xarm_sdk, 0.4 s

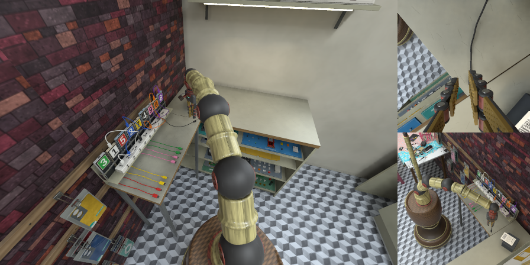R 749 -285 91, 0 0 -100, 100 5 0, 19. Base. Camera 47 143 763, 58 -39 -72, -56 -83 0
arm.set_servo_cartesian([749.4, -285.2, 91.2, 179.8, 0.2, 92.9])
arm.set_gripper_position(120)
base.move(0.0, 0.0, 0.0)

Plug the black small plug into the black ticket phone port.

arm.set_servo_cartesian([758.1, -289.7, 70.7, 179.4, 0.5, 91.9])
